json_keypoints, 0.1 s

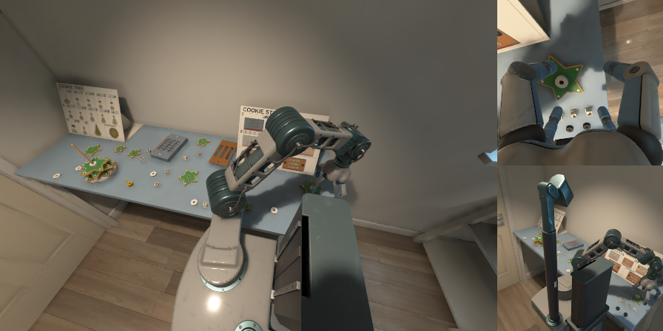R -302 -390 67, 0 0 -100, -52 85 0, 112, tips 0 -66 158, 66 0 158, 0 65 158, -65 0 158. Base. Head -78 50. Camera -44 88 703, 13 -63 -77, -98 -21 0
{"arm": {"points": [-302.2, -390.3, 186.9, -268.0, -446.8, 66.8, -336.8, -333.9, 66.9], "thumb": [0.0, -65.8, 157.6], "index": [65.5, 0.0, 157.6], "middle": [0.0, 65.4, 157.7], "ring": [-65.5, 0.0, 157.8]}, "base": [0.0, 0.0, 0.000], "head": [-1.360, 0.872]}

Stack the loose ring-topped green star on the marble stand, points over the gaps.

{"arm": {"points": [-314.8, -387.3, 180.5, -279.7, -443.5, 60.4, -350.2, -331.0, 60.6], "thumb": [0.0, -66.0, 157.6], "index": [65.7, 0.0, 157.4], "middle": [0.0, 66.1, 157.6], "ring": [-65.7, 0.0, 157.7]}, "base": [-0.2, 0.0, 0.000]}
